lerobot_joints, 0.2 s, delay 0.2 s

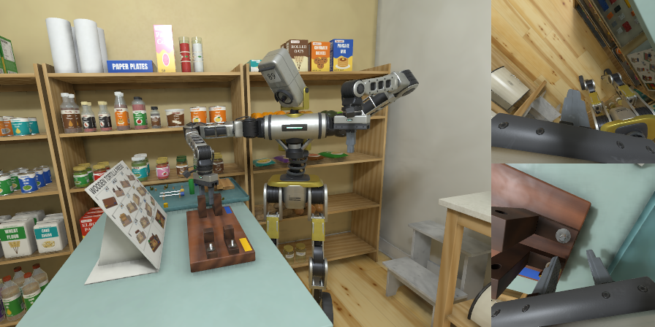R joints 87 83 -102 117 -98 76 65, 348 -372 68, 0 0 -100, -50 -87 0, 46. L joints 141 45 -125 112 -57 83 26, 380 200 288, 0 0 -100, -48 -88 0, 0. Torso joints 460. Base. Camera 1345 5 439, -96 -19 -20, -19 98 -4
{"right_j1.pos": 86.6, "right_j2.pos": 82.7, "right_j3.pos": -101.9, "right_j4.pos": 116.6, "right_j5.pos": -97.6, "right_j6.pos": 76.5, "right_j7.pos": 64.9, "right_grip.pos": 42, "left_j1.pos": 141.4, "left_j2.pos": 45.2, "left_j3.pos": -125.0, "left_j4.pos": 112.2, "left_j5.pos": -56.7, "left_j6.pos": 83.2, "left_j7.pos": 25.5, "left_grip.pos": 0, "t1.pos": 460.2, "forward.pos": 0.0, "left.pos": 0.0, "turn_left.pos": 0.0}

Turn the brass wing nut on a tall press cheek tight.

{"right_j1.pos": 85.5, "right_j2.pos": 84.4, "right_j3.pos": -101.9, "right_j4.pos": 123.4, "right_j5.pos": -99.6, "right_j6.pos": 76.9, "right_j7.pos": 70.1, "right_grip.pos": 42, "left_j1.pos": 141.3, "left_j2.pos": 45.2, "left_j3.pos": -125.0, "left_j4.pos": 112.1, "left_j5.pos": -56.8, "left_j6.pos": 83.2, "left_j7.pos": 25.5, "left_grip.pos": 0, "t1.pos": 460.2, "forward.pos": -0.1, "left.pos": 0.0, "turn_left.pos": 0.0}
